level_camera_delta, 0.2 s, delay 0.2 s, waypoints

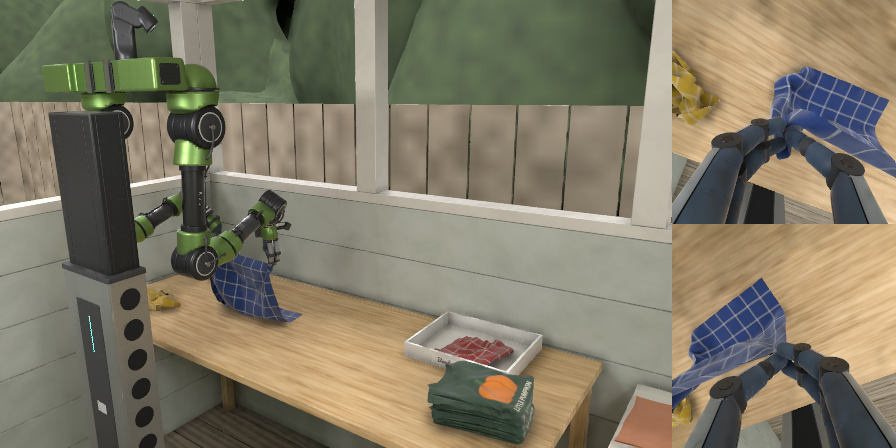R -238 601 1855, 7 99 8, 51 4 -86, 0, tips 0 -5 146, 12 1 147, -12 3 148. L -477 624 2037, 6 99 9, 96 -4 -26, 0, tips 0 10 146, 12 -7 147, -12 -4 147. Base. Camera 1659, -1 25 97, 100 2 0

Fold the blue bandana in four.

R472543464496500503501t500510495i500492497m500490495 L472543464496500503500t500489496i500509496m500509496 B500501500
